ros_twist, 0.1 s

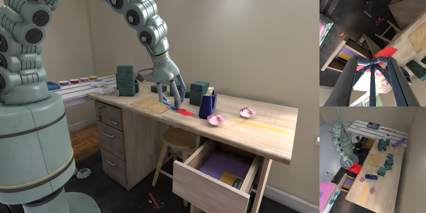R 395 -433 288, 40 -6 -91, 90 -18 41, 1, tips 0 -9 193, 9 -3 193, 4 6 194, -3 4 194, -8 -2 194. Camera -151 -786 523, 74 58 -34, 62 -78 0

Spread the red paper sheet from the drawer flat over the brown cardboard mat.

twist: {linear: {x: 0.125, y: 0.190, z: 0.020}, angular: {x: 0.02, y: 0.02, z: -0.02}}
gripper: {position: 0.000}
thumb: {thumb_x: 0.000, thumb_y: 0.000, thumb_z: 0.000}
index: {index_x: 0.000, index_y: 0.000, index_z: 0.000}
middle: {middle_x: 0.000, middle_y: 0.000, middle_z: 0.000}
ring: {ring_x: 0.000, ring_y: 0.000, ring_z: 0.000}
little: {little_x: 0.000, little_y: 0.000, little_z: 0.000}
